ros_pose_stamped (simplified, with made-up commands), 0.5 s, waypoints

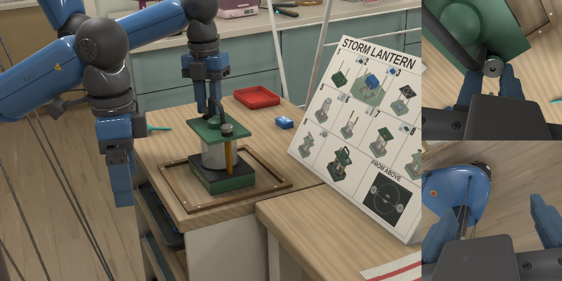R 312 -334 160, 1 0 -100, 0 -100 0, 94. L 478 10 146, 0 0 -100, -85 52 0, 25. Base. Camera 404 -1068 539, 6 91 -40, 99 -10 -8
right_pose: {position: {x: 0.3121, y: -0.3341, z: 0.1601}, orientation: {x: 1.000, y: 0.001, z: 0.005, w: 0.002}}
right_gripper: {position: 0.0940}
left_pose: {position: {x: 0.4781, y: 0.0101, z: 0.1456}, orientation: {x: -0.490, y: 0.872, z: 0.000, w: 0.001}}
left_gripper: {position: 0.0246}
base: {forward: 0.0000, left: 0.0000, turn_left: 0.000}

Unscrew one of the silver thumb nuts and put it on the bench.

right_pose: {position: {x: 0.3119, y: -0.3339, z: 0.1603}, orientation: {x: 1.000, y: 0.001, z: 0.005, w: 0.002}}
left_pose: {position: {x: 0.4679, y: 0.0099, z: 0.1454}, orientation: {x: -0.880, y: 0.474, z: 0.000, w: 0.001}}
left_gripper: {position: 0.0154}
base: {forward: 0.0000, left: -0.0001, turn_left: 0.000}
